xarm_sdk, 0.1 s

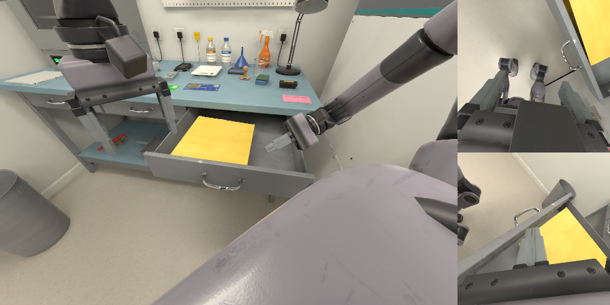R 347 -343 893, 31 82 -47, 77 7 63, 0. L 401 -47 1032, 0 0 -100, 0 -100 0, 94. Camera 128 -47 1194, 61 -42 -67, -56 -83 0
right.set_servo_cartesian([346.9, -342.8, 893.0, 126.9, -38.0, 134.5])
right.set_gripper_position(0)
left.set_servo_cartesian([401.2, -46.9, 1031.8, -180.0, 0.0, 0.1])
left.set_gripper_position(850)

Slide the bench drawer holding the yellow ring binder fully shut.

right.set_servo_cartesian([310.9, -324.9, 889.2, 132.6, -43.7, 126.6])
left.set_servo_cartesian([401.0, -46.8, 1032.1, -180.0, 0.0, 0.1])
